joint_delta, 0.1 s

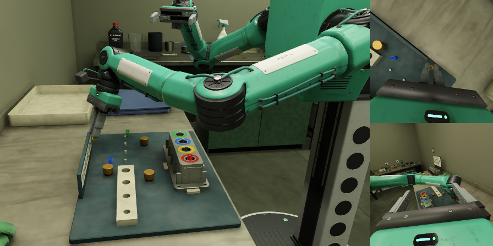R joints 45 49 -27 131 -86 45 -10, 496 -93 362, 32 94 -13, 95 -32 1, 110. L joints 72 16 -74 76 -131 94 84, 732 82 64, 32 18 -93, 50 -87 0, 11. Torso joints 609. Camera 624 942 424, -16 -92 -36, -99 16 3

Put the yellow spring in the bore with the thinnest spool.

R500500500500499500501500 L517548515592529539487489
